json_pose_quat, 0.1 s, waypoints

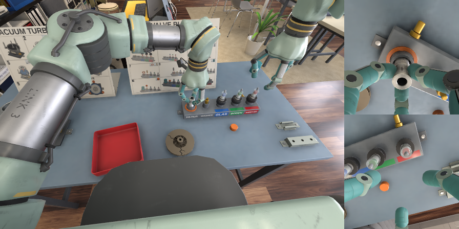R 457 -371 179, 0 0 -100, -76 -66 0, 58, tips 0 -37 146, 32 19 146, -31 18 146. L 483 -129 79, 0 0 -100, 85 -53 0, 15, tips 0 16 146, 14 -8 146, -13 -7 146. Base. Head -6 52. Camera 101 -11 488, 61 -6 -79, -10 -99 0
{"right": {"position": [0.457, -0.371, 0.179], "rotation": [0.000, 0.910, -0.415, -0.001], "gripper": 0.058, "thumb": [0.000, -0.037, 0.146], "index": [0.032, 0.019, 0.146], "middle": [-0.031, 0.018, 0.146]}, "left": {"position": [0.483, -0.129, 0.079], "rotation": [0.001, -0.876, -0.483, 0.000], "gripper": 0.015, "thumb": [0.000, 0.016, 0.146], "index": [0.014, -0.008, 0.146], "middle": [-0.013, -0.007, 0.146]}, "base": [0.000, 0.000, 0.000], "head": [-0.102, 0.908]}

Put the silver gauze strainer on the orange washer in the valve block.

{"right": {"position": [0.457, -0.372, 0.179], "rotation": [-0.001, 0.912, -0.410, 0.000], "thumb": [0.000, -0.036, 0.146], "index": [0.031, 0.018, 0.146]}, "left": {"position": [0.483, -0.129, 0.075], "rotation": [-0.001, -0.877, -0.480, 0.000], "gripper": 0.000, "thumb": [0.000, 0.007, 0.142], "index": [0.002, 0.000, 0.140], "middle": [0.000, -0.001, 0.139]}, "head": [-0.100, 0.908]}
